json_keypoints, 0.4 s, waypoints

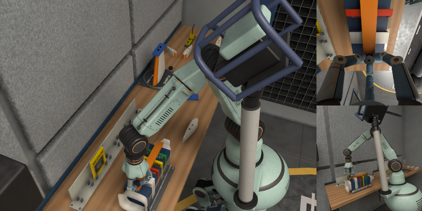R 279 344 171, 0 0 -100, -86 50 0, 20, tips 0 -18 144, 15 10 144, -15 10 144. Base. Camera -30 873 1148, 28 -67 -69, -92 -39 0
{"arm": {"points": [278.0, 343.7, 290.8, 295.8, 333.7, 170.9, 261.4, 353.7, 170.7], "thumb": [0.0, -18.1, 144.2], "index": [15.0, 9.7, 144.0], "middle": [-14.5, 10.0, 144.0]}, "base": [0.0, 0.0, 0.000]}

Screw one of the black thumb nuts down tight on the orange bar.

{"arm": {"points": [278.7, 342.3, 291.8, 282.4, 323.8, 171.8, 276.4, 360.1, 171.7], "thumb": [0.0, 8.7, 127.3], "index": [-17.0, -11.2, 117.1], "middle": [17.2, -11.1, 116.0]}, "base": [0.0, -0.1, 0.000]}
